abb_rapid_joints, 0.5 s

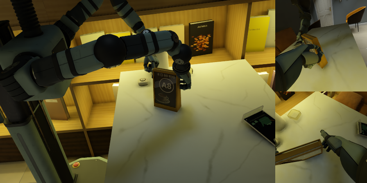R joints 107 9 61 63 44 -38 -15, 556 20 150, -57 43 -70, 82 19 -55, 0, tips 54 80 67, 19 68 89, 4 71 93, -11 66 89. L joints 129 26 -2 104 -42 -30 -40, 441 138 136, -40 -40 -82, -64 77 -6, 0, tips 28 -66 79, 22 -96 100, 4 -34 54, -9 -31 49. Torso joints 666. Camera 471 -826 659, -7 84 -54, 99 1 -12
T_ROB_R: MoveAbsJ [107.0,9.1,60.8,62.6,44.5,-38.3,-14.5], vmax, fine, tool0;
T_ROB_R: g_MoveTo 0.0;
T_ROB_R: Set_thumb [53.7,80.1,67.3];
T_ROB_R: Set_index [19.3,67.5,88.7];
T_ROB_R: Set_middle [3.8,70.9,93.4];
T_ROB_R: Set_ring [-11.2,66.0,88.9];
T_ROB_L: MoveAbsJ [129.3,25.6,-1.6,104.1,-41.7,-30.3,-39.8], vmax, fine, tool0;
T_ROB_L: g_MoveTo 0.0;
T_ROB_L: Set_thumb [27.7,-65.5,79.3];
T_ROB_L: Set_index [22.4,-96.3,100.0];
T_ROB_L: Set_middle [4.1,-34.0,53.6];
T_ROB_L: Set_ring [-8.6,-31.5,49.4];
Set_torso [665.5];

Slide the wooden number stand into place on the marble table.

T_ROB_R: MoveAbsJ [107.5,6.8,55.2,52.3,43.5,-47.8,-19.1], vmax, fine, tool0;
T_ROB_R: Set_index [19.4,66.6,88.3];
T_ROB_R: Set_middle [3.7,70.8,93.4];
T_ROB_R: Set_ring [-11.2,65.9,88.9];
T_ROB_L: MoveAbsJ [136.5,26.5,-7.7,113.9,-41.4,-29.0,-44.2], vmax, fine, tool0;
T_ROB_L: Set_index [24.0,-94.9,101.1];
T_ROB_L: Set_middle [4.2,-34.0,53.5];
T_ROB_L: Set_ring [-8.6,-31.4,49.1];
